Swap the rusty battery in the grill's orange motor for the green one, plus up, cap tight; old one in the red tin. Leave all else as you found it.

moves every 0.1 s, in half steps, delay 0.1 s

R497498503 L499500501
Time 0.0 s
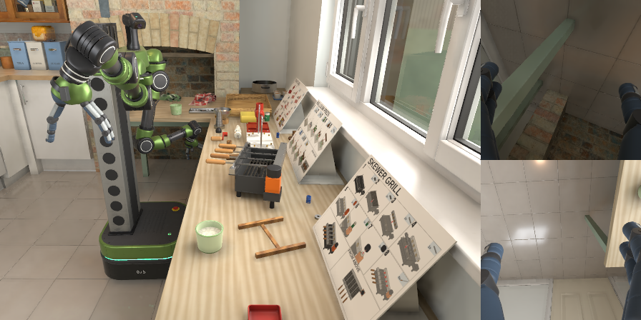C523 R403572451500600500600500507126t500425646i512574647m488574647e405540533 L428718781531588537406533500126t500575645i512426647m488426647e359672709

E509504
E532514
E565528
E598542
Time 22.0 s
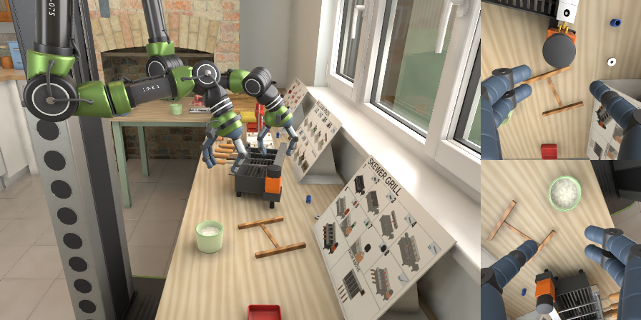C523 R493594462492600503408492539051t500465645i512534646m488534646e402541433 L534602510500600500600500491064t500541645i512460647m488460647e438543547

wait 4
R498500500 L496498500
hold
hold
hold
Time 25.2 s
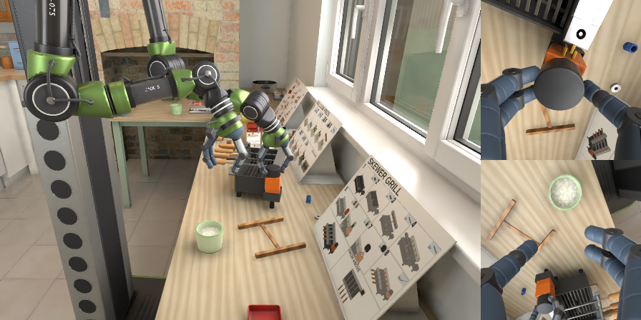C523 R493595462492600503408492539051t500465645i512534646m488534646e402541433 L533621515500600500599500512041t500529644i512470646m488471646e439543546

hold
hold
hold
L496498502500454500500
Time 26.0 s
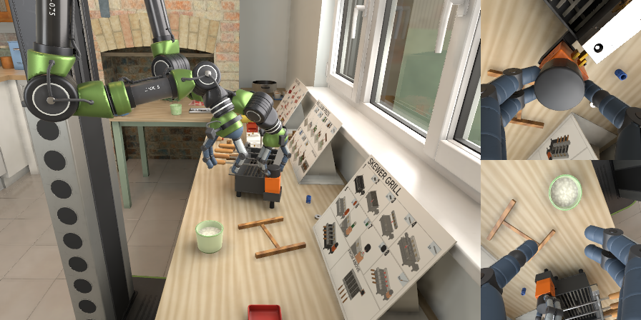C523 R493595462492600503408492539051t500465645i512534646m488534646e402541433 L533621515499600499576502565041t500530644i512471646m488471646e446542542

L498498502502348500500
L496498502504348500500
L496498502504348502500
L496498502502348502500
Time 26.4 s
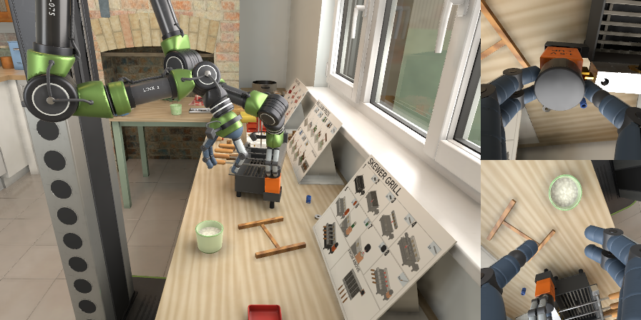C523 R493595462492600503408492539051t500465645i512534646m488534646e402541433 L533621515501600498502502600041t500530644i512471646m488471646e459537535

L494498502502348504500
L494498502502350504500
L494496502502350504500
L494496500500350504500
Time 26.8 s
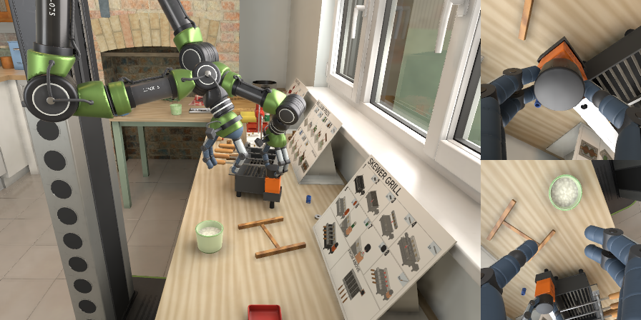C523 R493595462492600503408492539051t500465645i512534646m488534646e402541433 L533621515501600499434501575041t500529644i512471646m488471646e469532533

L494498500500350502500
R496498500 L494498500500350502500
L496498500500350504500
L496498500498350504500
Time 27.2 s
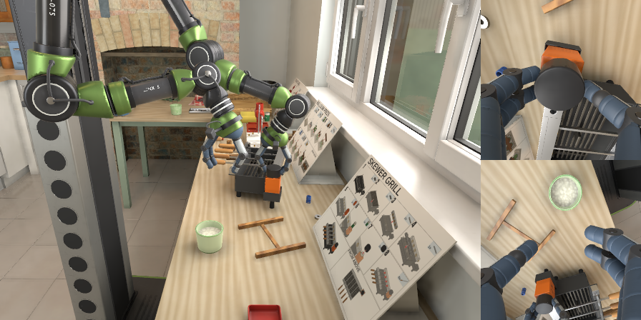C523 R493595462492600503408492539051t500465645i512534646m488534646e402541433 L533621515502600500400502491041t500529644i512471646m488471646e472531539

L496496500498350504500
L496496500498350502500
L496496498498350502500
L498496498498348502500
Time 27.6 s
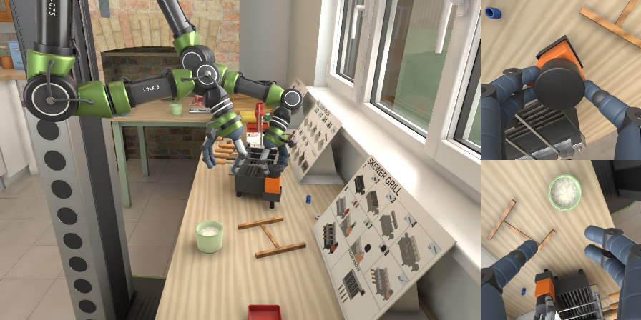C523 R493595462492600503408492539051t500465645i512534646m488534646e402541433 L533621515501600501440501420041t500529644i512471646m488471646e463537545

L498496498496348500500
L498496500498348500500
L498496500498350498500
L500496500498354498500
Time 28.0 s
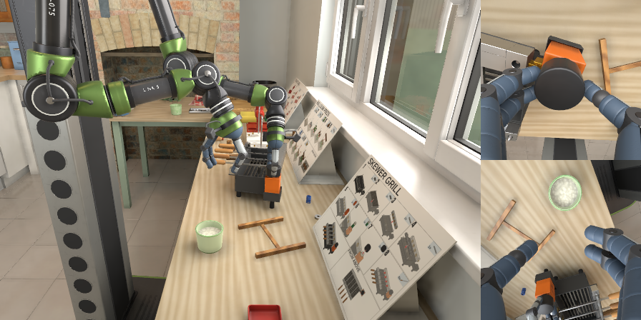C523 R493594462492600503408492539051t500465645i512534646m488534646e402541433 L533621515499600501509501400041t500530644i512471646m488471646e452541547

L500498500498362496500t500476493i500521494m500519495
L502498500498390496500t500488498i500510498m500509498
L502498500498432496500t500501500i500500501m500499500
L500498500500492496500t500501500i500498500m500498500
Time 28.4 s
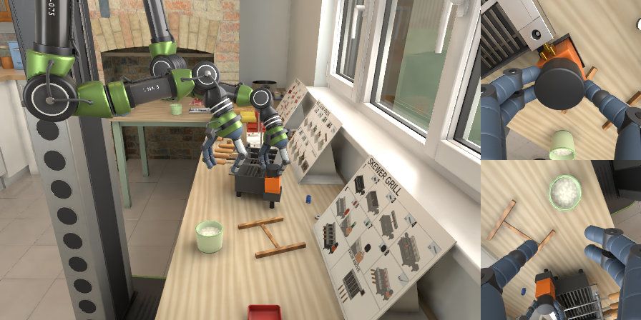C523 R493595462492600503408492539051t500465645i512534646m488534646e402541433 L533620515499600499575501434043t500531645i512470647m488471646e439543548

L500498500502552496500t500502500i500497500m500497500
L498498500502598498500t500502500i500497500m500497500
L500498500500626498500i500497500
L500498498498640498500
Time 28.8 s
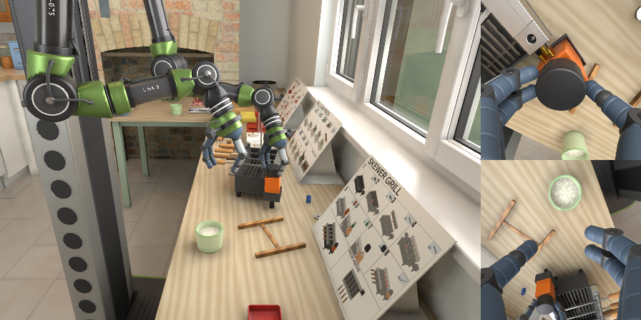C523 R493595462492600503408492539051t500465645i512534646m488534646e402541433 L532621515499600501543501410050t500534645i512467647m488468646e444542548

L500496498496648498500t500501499
L498496498496650500500
L498496498498650500500t500501500m500499500
L498496500500650502500i500499500m500498500
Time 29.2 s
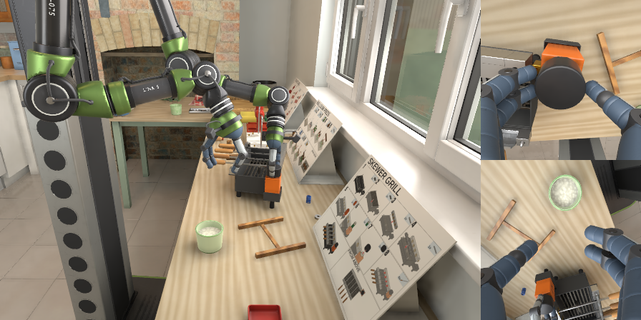C523 R493595462492600503408492539051t500465645i512534646m488534646e402541433 L533621515501600500473501404051t500535644i512466647m488467646e454540547

L498496500500650502500t500501501
L498496500500650502500
L496496500500650502500
L496496500500650502500
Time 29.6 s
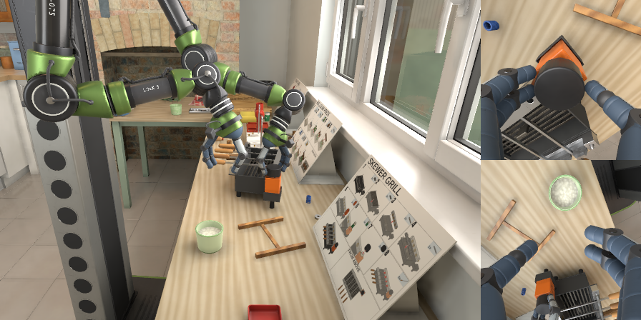C523 R493595462492600503408492539051t500465645i512534646m488534646e402541433 L533621515501600500406501465053t500536645i512465647m488466646e471533541

L496496500500650502500
L496496502502650502500
L496498502502650500500
L496498502502650500500
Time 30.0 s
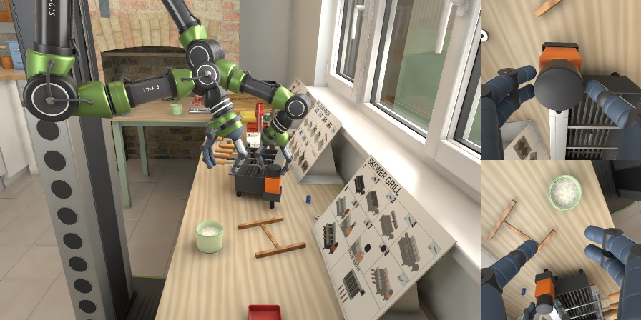C523 R493595462492600503408492539051t500465645i512534646m488534646e402541433 L533620515501600499411501546053t500536645i512465647m488466646e473530535

L498498502502650500500
L498498502502634502500t500496501i500505500m500505501
L496498502502592502500
L498498502502550500500t500495500i500505500m500505500
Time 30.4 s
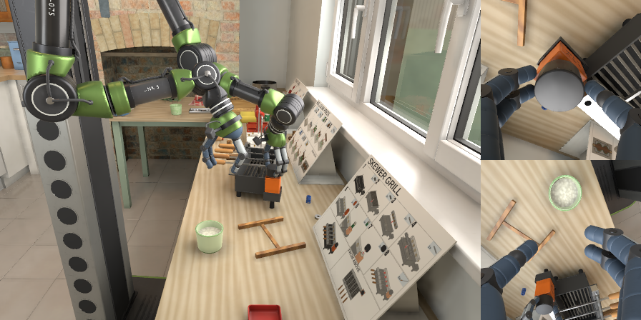C523 R493594462492600503408492539051t500465645i512534646m488534646e402541433 L533620515500600499466501594048t500533646i512468647m488468647e466534534

L498498502t500495500i500505500m500501500
Lt500497499i500502499m500503499
Lt500487497i500510498m500511498
Lt500478493i500518495m500519495
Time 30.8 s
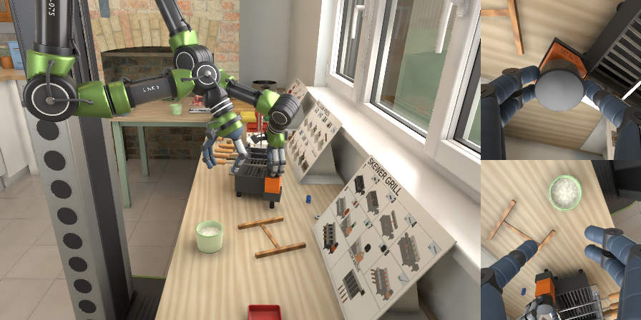C523 R493595462492600503408492539051t500465645i512534646m488534646e402541433 L533620515500600500474500597045t500531645i512469647m488469647e464534534

Lt500473490i500522494m500523493
L496498500500496500500
L498498500500462500500i500522494m500523494
L498498500500418500500m500524493
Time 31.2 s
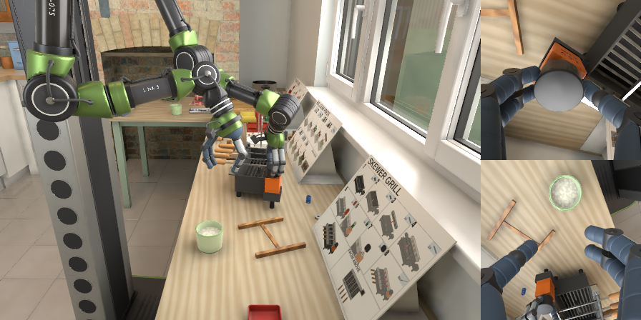C523 R493594462492600503408492539051t500465645i512534646m488534646e402541433 L533621515500600500470500595042t500529645i512470646m488469647e465534534

L498498500500380500500
L496496500500360502500
L496496500500352502500
L496496502500350502500
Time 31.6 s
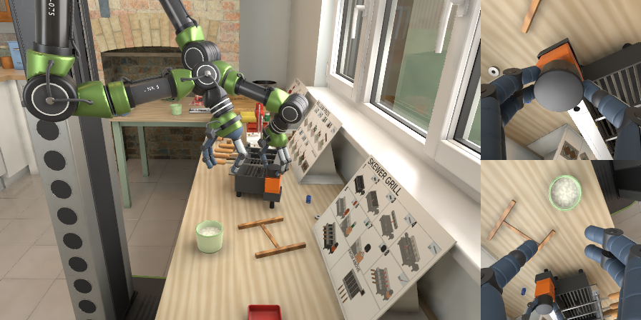C523 R493595462492600503408492539051t500465645i512534646m488534646e402541433 L533620515501600499415501553042t500529645i512471646m488470647e473530534

L496496502500350502500
L496496502500350502500
L496496500498350502500
L496496500498350502500
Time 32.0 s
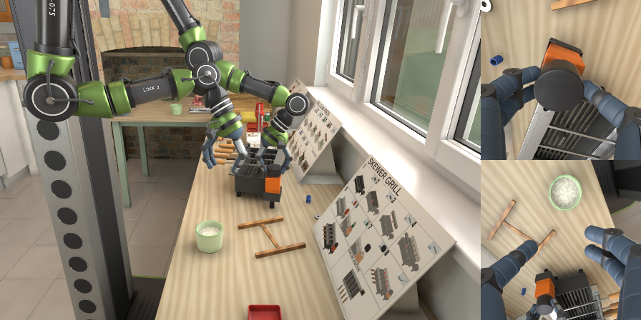C523 R493595462492600503408492539051t500465645i512534646m488534646e402541433 L533620515501600500404501472042t500529645i512470646m488470647e471532540

L496496500498350502500
L496496500498350502500
L496496500498350502500
L496498500498348500500
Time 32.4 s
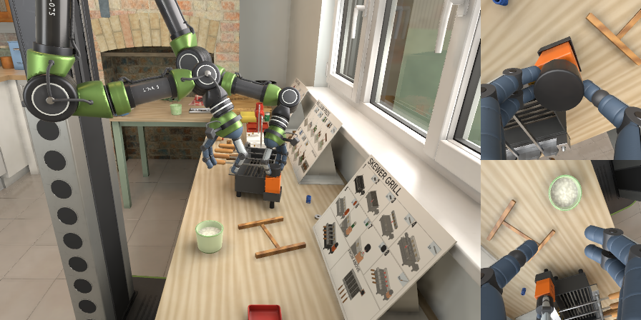C523 R493595462492600503408492539051t500465645i512534646m488534646e402541433 L533620515500600501456501410042t500529645i512470646m488470647e459538545

L498498500498348500500
L498498500498348498500
L498498500498354498500
L498498500500360498500
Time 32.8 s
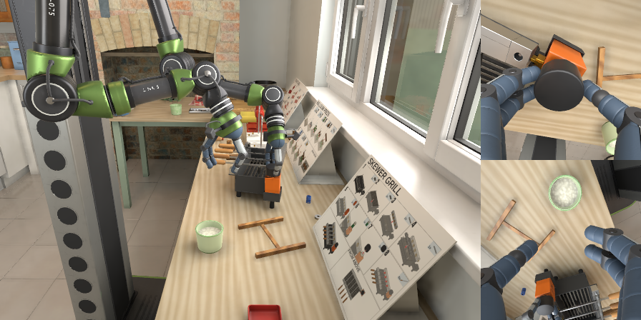C523 R493595462492600503408492539051t500465645i512534646m488534646e402541433 L533620515499600501537501407042t500529644i512471646m488470647e445542548

L498498500500388496500t500487497i500511498m500512498
L498498500500428496500t500500501i500500501m500500501
L498498500500486496500t500501500i500498500m500499500
L498500500500546498500t500502500i500497500m500498500
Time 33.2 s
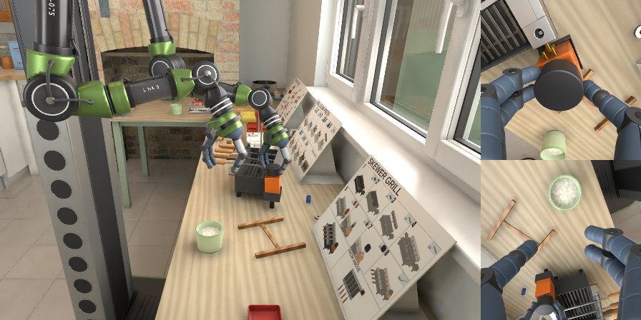C523 R493595462492600503408492539051t500465645i512534646m488534646e402541433 L533620515499600499576500434045t500531645i512469647m488468647e439543548

L498500500500592498500t500503499i500497499m500497499
L498498500500624498500i500497500
L500496498498640498500t500502500
L500496498498648498500i500499500
